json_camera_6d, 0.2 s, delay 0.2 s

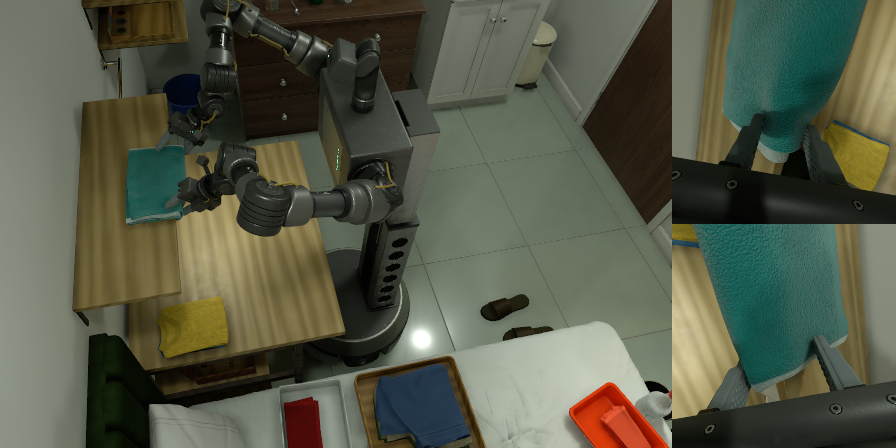R -498 -217 1601, -70 63 35, -63 -29 -72, 62. L -439 -45 1482, -77 37 52, 63 29 72, 43. Base. Camera 2429, 5 -56 -82
{"right": {"position": [-0.498, -0.217, 1.601], "rotation": [0.350, 0.724, -0.595, -0.628, -0.290, -0.722], "gripper": 0.062}, "left": {"position": [-0.439, -0.045, 1.482], "rotation": [-0.113, -0.883, 0.455, 0.625, 0.293, 0.724], "gripper": 0.043}, "base": [0.000, 0.000, 0.000]}

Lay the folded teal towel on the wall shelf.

{"right": {"position": [-0.496, -0.217, 1.601], "rotation": [0.349, 0.723, -0.596, -0.597, -0.319, -0.736], "gripper": 0.062}, "left": {"position": [-0.439, -0.042, 1.487], "rotation": [-0.109, -0.880, 0.463, 0.592, 0.317, 0.741], "gripper": 0.056}, "base": [0.000, 0.000, 0.000]}
